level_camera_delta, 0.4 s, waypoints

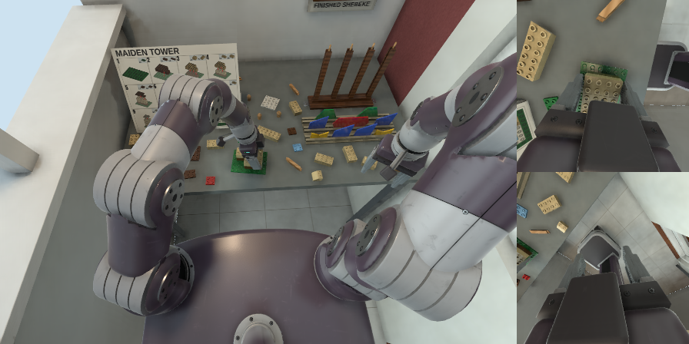R 320 565 294, 0 100 1, 85 0 -53, 71. L -4 742 457, 25 97 -1, -8 1 -100, 71. Base. Camera 784, 0 88 47, 100 0 0

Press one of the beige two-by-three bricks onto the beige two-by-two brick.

R500500500500501500500 L486471502501500501500 B500500500
